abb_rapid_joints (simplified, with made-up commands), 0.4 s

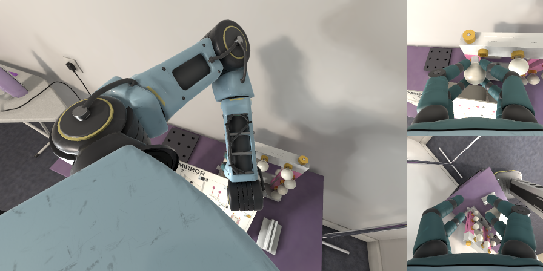R joints 68 57 -63 106 -99 101 51, 464 -262 1183, 0 0 -100, -100 9 0, 39, tips 18 -27 131, 19 28 131, -19 27 131, -19 -27 131. L joints 93 19 -135 133 48 -101 -112, 346 192 1065, 52 49 -70, 59 -80 -12, 13, tips 19 14 130, 19 -15 130, -19 -15 130, -19 16 130. Torso joints 916. Base. Head 52 56. Camera 98 54 1604, 34 44 -83, 79 -61 0
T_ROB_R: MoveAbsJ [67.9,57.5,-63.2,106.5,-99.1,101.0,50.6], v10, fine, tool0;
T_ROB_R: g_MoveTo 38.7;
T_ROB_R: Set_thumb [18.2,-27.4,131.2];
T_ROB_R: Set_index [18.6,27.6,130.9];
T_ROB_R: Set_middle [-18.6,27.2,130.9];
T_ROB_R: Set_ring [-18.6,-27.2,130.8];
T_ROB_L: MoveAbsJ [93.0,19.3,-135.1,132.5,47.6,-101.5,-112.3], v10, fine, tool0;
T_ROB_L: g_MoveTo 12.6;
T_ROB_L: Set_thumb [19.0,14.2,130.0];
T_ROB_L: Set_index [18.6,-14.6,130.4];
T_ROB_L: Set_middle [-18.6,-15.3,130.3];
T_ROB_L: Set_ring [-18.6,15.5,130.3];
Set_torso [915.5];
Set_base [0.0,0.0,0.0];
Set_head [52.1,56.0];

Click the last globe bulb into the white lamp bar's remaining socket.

T_ROB_R: MoveAbsJ [67.9,57.4,-63.1,106.5,-99.1,101.1,50.6], v10, fine, tool0;
T_ROB_R: Set_thumb [18.0,-27.5,131.2];
T_ROB_R: Set_index [18.6,27.3,130.9];
T_ROB_R: Set_middle [-18.6,27.5,131.0];
T_ROB_R: Set_ring [-18.6,-27.5,130.9];
T_ROB_L: MoveAbsJ [85.6,10.9,-143.4,124.7,35.8,-105.4,-108.9], v100, fine, tool0;
T_ROB_L: g_MoveTo 0.0;
T_ROB_L: Set_thumb [18.7,5.3,126.7];
T_ROB_L: Set_index [18.6,-1.1,124.5];
T_ROB_L: Set_middle [-18.6,-0.8,123.9];
T_ROB_L: Set_ring [-18.6,1.5,124.2];
Set_base [0.1,0.1,0.0];
Set_head [51.9,56.0];
